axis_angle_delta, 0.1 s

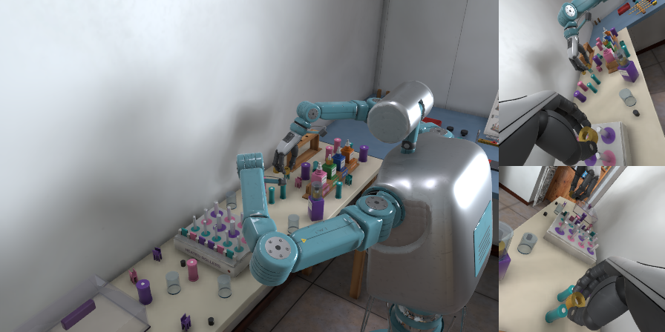R 560 -62 931, 1 0 -100, 34 94 0, 19, tips 14 29 124, 24 63 125, 6 63 125. L 461 251 992, 0 0 -100, -60 80 0, 19, tips 15 -28 124, 23 -62 125, 6 -62 125. Base. Camera -221 1149 1784, 53 -68 -50, -79 -61 -2

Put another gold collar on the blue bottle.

right position: -1.6 -4.9 1.0; rotation: 0.00 0.03 1.00 16.5; gripper: 0.4; thumb: 0.3 2.2 -0.7; index: -0.2 -1.3 -0.4; middle: -0.1 -0.9 -0.4
left position: 0.0 0.0 0.0; gripper: 0.4; thumb: 0.2 -2.1 -0.6; index: -0.2 1.1 -0.3; middle: 0.0 1.0 -0.4
base: 0.0 0.0 0.0
